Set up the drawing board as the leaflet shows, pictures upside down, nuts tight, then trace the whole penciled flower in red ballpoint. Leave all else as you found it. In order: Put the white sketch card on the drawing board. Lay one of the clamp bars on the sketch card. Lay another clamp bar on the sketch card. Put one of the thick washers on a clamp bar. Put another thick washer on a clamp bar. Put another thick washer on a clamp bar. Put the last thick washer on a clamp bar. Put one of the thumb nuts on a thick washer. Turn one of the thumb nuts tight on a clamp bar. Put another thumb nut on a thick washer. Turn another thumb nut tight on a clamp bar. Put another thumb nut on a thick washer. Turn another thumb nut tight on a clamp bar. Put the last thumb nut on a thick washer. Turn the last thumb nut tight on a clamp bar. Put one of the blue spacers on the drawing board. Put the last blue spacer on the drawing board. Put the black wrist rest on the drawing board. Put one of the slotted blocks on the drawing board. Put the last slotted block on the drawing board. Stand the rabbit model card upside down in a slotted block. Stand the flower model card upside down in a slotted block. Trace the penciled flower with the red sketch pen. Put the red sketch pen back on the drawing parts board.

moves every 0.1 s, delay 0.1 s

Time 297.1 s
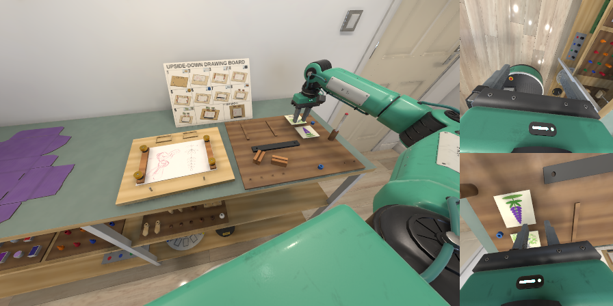C546 R584606407500600500402500479034e628562327 L346615206500600500480500598110e390568124 E477546

R544503525
R540504523
R535507520e492498510
R524509514
R514509509
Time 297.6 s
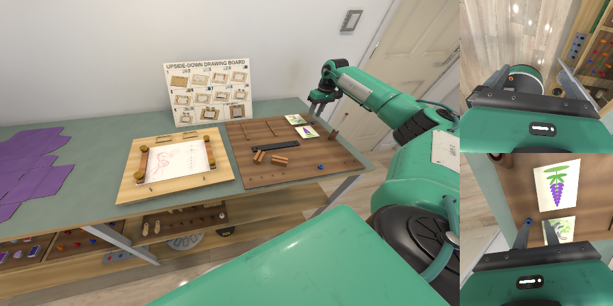C546 R606608420500600500402500479034e626563330 L346615206500600500480500598110e390568123 E477546

R506506503
hold
R499499499
R499499499500500500500
hold
